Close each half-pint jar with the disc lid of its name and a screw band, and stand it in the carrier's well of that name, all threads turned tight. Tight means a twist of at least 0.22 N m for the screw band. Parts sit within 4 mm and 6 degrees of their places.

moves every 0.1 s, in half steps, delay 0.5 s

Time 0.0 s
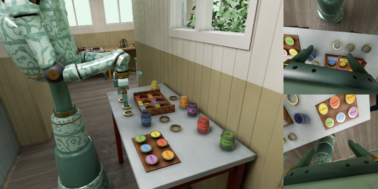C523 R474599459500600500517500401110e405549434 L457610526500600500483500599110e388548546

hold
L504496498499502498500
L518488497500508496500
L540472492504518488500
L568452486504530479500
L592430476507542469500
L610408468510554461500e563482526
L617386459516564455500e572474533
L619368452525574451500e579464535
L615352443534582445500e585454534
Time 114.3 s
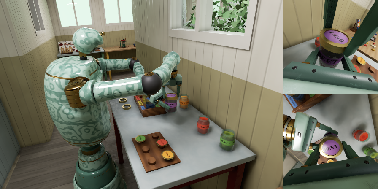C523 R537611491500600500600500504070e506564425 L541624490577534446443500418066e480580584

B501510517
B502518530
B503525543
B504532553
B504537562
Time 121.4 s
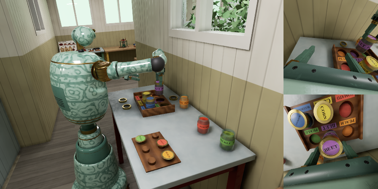C523 R526621581500600500476500597070e519565508 L488623631593535509509500400100e381580665

L497498499
hold
R500500500
R503510501
R503524501
R504538500
R506544500
R504544500
R502540499
R500538500
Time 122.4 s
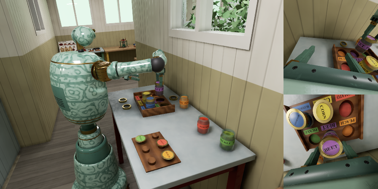C523 R527623582500600500476500597070e519565508 L487623631593535509509500400100e381580665

R499536498
R497526499
R499514498
R499504498
R499500498
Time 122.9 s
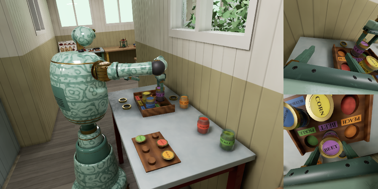C523 R528635582500600500475500597070e520571509 L487623631593535509509500400100e381580665

hold
hold
R500502500500500500514
hold
hold
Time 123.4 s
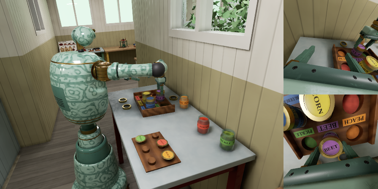C523 R528641582500600500475500597070e520574510 L487623631593535509509500400100e381580665

hold
R497492499
R497480499
R499466498500496500500
R499458498500484500500
R500460500500474500500
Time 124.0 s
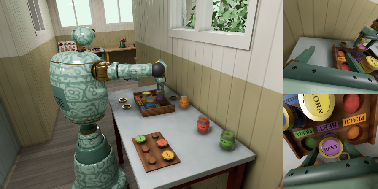C523 R528641582500600500475500597084e520574510 L487623631593535509509500400100e381580665

R502466499500468500500
R506470498500464500500
R507474495500462500500
R509478494500462500500
R512482493500462500500
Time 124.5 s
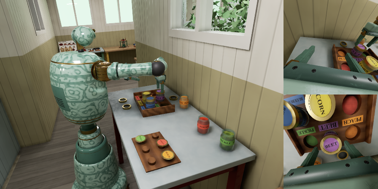C523 R528635582500600500471500596084e520571509 L487623631593535509509500400100e381580665

R514484492500462500500
R515486490500462500500
R515486490500462500500
R518488491500462500500
R520490490502462499500
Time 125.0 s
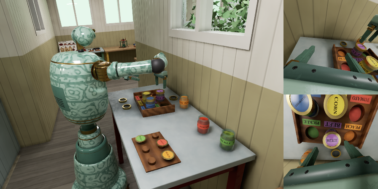C523 R530628581500600500441500581084e519567508 L487623631593535509509500400100e381580665

R520492490502462499500
R521494487500462500500
R523496487500462500500
R523496487500462500500
R525498488500462500500
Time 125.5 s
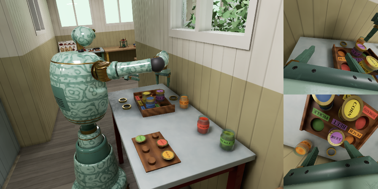C523 R534624579500600500417500556084e519565507 L487623631593535509509500400100e381580665

R525498488499462498500
R526500485501462497500
R526500485502460499500
R528502484500462500500
R528502484500462500500
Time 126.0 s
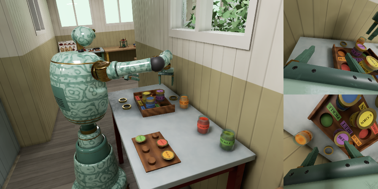C523 R540623576500600500403499524084e519563505 L487623631593535509509500400100e381580665

R528504484500462500500
R530504483500462500500
R528504484499462498500
R528504484501462497500
R528504484502462499500
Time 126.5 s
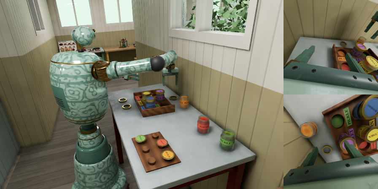C523 R547623572500600501401500488084e519563505 L487623631593535509509500400100e381580665

R528506484500462500500
R526506485500462500500
R524506486500462500500
R524508486499462498500
R524508486499460498500
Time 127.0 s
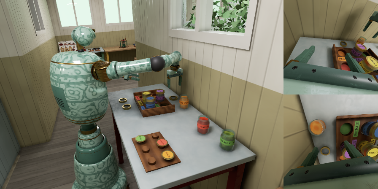C523 R555625568500600500411500455084e519563505 L487623631593535509509500400100e381580665

R524508486502460499500
R525510488502462499500
R523510488500462500500
R521512489499462498500
R517514489499462498500
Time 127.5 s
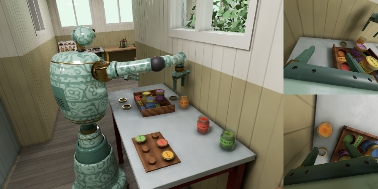C523 R563627564499600500432500427084e519564506 L487623631593535509509500400100e381580665

R515516490500464500500
R510516494502468499500
R507518495501474497500
R501520497499486498500
R500518500
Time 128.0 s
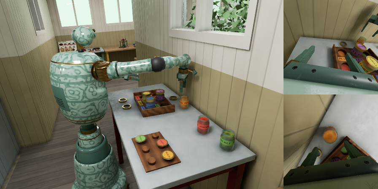C523 R569630561499600500462500407084e519565508 L487623631593535509509500400100e381580665

R500510500500500500500
hold
hold
hold
R498508501
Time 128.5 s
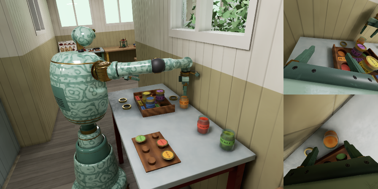C523 R572635560500600500487500401084e520568510 L487623631593535509509500400100e381580665

R498518501
R500528500
R500534500
R500530500
R498518501
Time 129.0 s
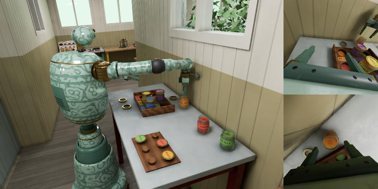C523 R572636560500600500487500401084e520568510 L487623631593535509509500400100e381580665

R500508500
hold
R499500498
R497500499
R497500499500500500466
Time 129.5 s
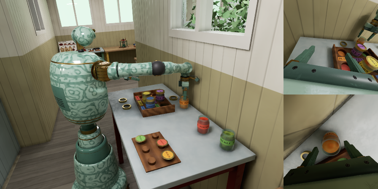C523 R572644560500600500487500401084e520572511 L487623631593535509509500400100e381580665

hold
hold
hold
hold
hold
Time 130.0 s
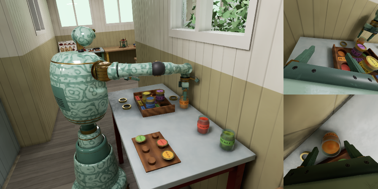C523 R572645560500600500487500401084e520573511 L487623631593535509509500400100e381580665

R500486500
R500468500
R495438504500498500500e497464493
R490412508500496500500e498454494
R478400520502494499500e496450491
R467402531502492499500e496452495
R451414544500492500500e493456503
R439426557500492500500e494462511
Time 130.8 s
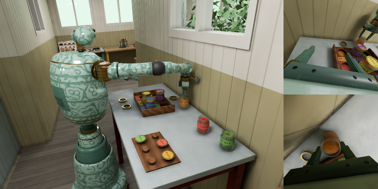C523 R572643560500600500487500401061e520571511 L488624631593535509509500400100e381580665

R432442566500494500500e493466520
R427456571501494502500
R424468572501494502500
R422478573500494500500
R422484573500494500500
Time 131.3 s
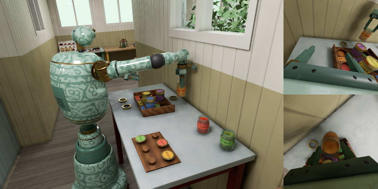C523 R565620566500600500492500400061e519559510 L487623631593535509509500400100e381580665

R420486574500494500500
R422488573500494500500
R422488573500494500500
R422488573
R422488573502494499500
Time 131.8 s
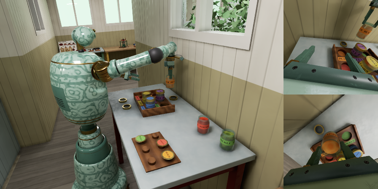C523 R546610584500600500498500400061e517553517 L487623631593535509509500400100e381580665

R422490575502494499500
R422492573500494500500
R422496573500494500500
R424502572500494500500
R433508564500494500500
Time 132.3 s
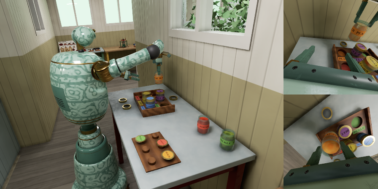C523 R525608604500600499503499400061e514550531 L487623631593535509509500400100e381580665

R445516550
R465518531503496501500
R486516512
R496508502
R499502498
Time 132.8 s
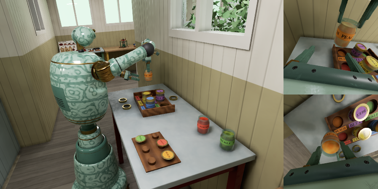C523 R505607623500600499508499400061e506550550 L487623631593535509509500400100e381580665

hold
R499498498
hold
hold
hold
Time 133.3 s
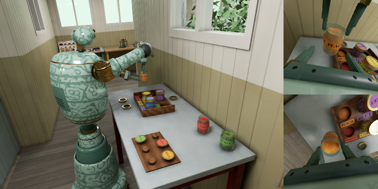C523 R497612631500600500511500401061e502553558 L487623631593535509509500400100e381580665

R484496498
R469496498
R451498496
R444498495
R453498495
R469498498
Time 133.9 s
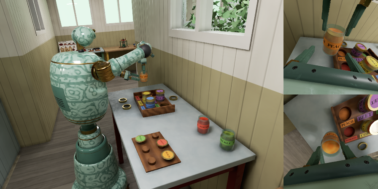C523 R497613631500600500511500401061e502553558 L487623631593535509509500400100e381580665

R484498498
R493496499
R497496499
R497496499 L499498498500500500460
L499498498500500500460
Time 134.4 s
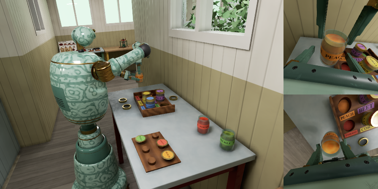C523 R486613630500600500511500401061e501553558 L487623631593535509509500400100e381580665

L499498498500500500466
hold
hold
hold
R499498498500500500523
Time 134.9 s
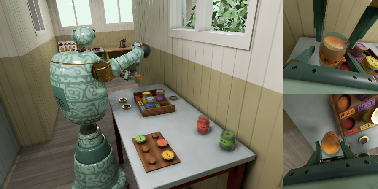C523 R483613630500600500511500401061e501553559 L487623631593535509509500400089e381580665

hold
hold
hold
R499492498
R499476498
R501462493500502500494
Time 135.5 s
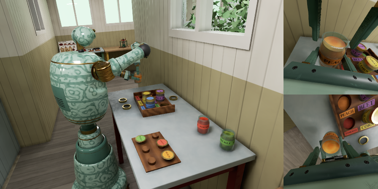C523 R483613630500600500511500401084e501553559 L487624631593535509509500400066e381580665

R506456483500508500500
R519464458500514500500
R534480426500520500500
R545496404500522500500
R550508395498522501500 L499498498
R550516395498522501500
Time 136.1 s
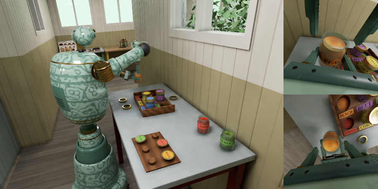C523 R484609629500600500511500401078e501550558 L487624631593535509509500400066e381580665

R548520396498522501500
R550522393497520499500
R550524393497520499500
R550524395498520501500
R548524396498522501500
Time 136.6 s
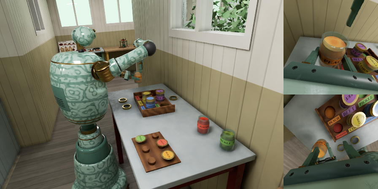C523 R493605611500600501494501400078e510547539 L487624631593535509509500400066e381580665

R550524395498522501500
R550524395500520500500
R548524394499520498500
R542524392497520499500
R538524392498520501500
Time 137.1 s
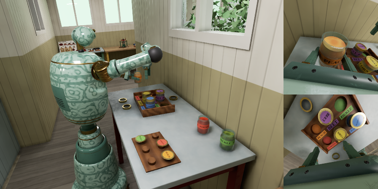C523 R507610584500600501475501403078e517553511 L487624631593535509509500400066e381580665

R535524391498522501500
R530524388497522499500
R525526386497522499500
R519526387498520501500
R515524384498520501500
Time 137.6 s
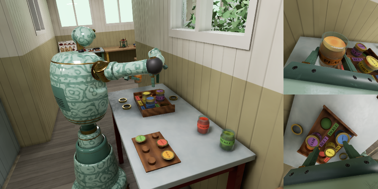C523 R520616557500600501457501410078e513562483 L487624631593535509509500400066e381580665

R509524384497520499500
R505524384497522499500e422544441
R500524383498522501500e421538448
R496524383498522501500e422530456
R493524382497520499500e421518461
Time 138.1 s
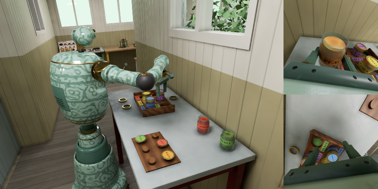C523 R528623528500600501440501420078e500576460 L487624631593535509509500400066e381580665

R491522383497520499500e424516468
R491522383497520499500e429508473
R490524381498522501500e434492475
R491522383498522501500
R491522383497520499500
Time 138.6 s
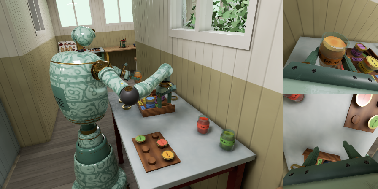C523 R529629498500600501426501433078e479587445 L487624631593535509509500400066e381580665

R491524383497520499500
R489524383497520499500
R490526385498522501500
R491532387498522501500
R492538400500520500500e492494497
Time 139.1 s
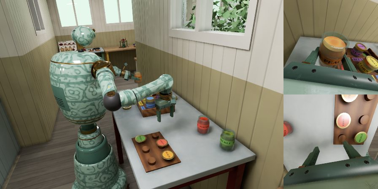C523 R527635468500600501415500448078e461588438 L487624631593535509509500400066e381580665

R494544416497520499500
R496542443497516499500
R498536475
R500524494
R500512500
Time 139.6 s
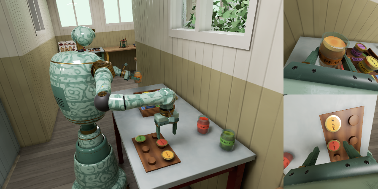C523 R525642438499600500406500465078e452587436 L487624631593535509509500400066e381580665

hold
hold
hold
R501514497
R503528497
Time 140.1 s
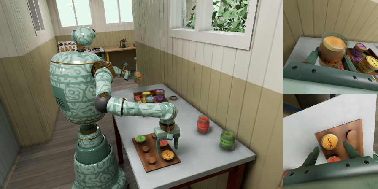C523 R524652425500600500403500475078e453589436 L487624631593535509509500400066e381580665

R503532497
R501526497
R499516498
hold
R498502501
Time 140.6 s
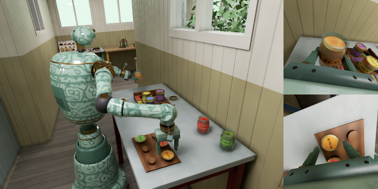C523 R525654425500600500403500475078e453590436 L487624631593535509509500400066e381580665

R498500501500500500477
hold
hold
hold
hold
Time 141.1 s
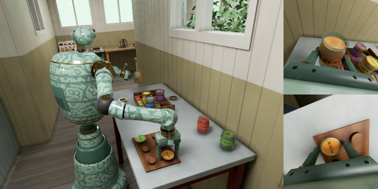C523 R525659425500600500403500475078e454592437 L487624631593535509509500400066e381580665

R499500498500500500491
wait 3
R500486500
R499474503e495494498
R500474517500498500500
R502478536500494500500
R504478563500488500500
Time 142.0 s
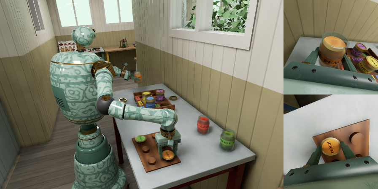C523 R525659425500600500403500475062e454592437 L487624631593535509509500400066e381580665

R506474588500484500500e499492498
R507470601502480499500e506494500
R507468607503480501500e513494501
R507470607503480501500e525492503
R508470609500480500500e535492505
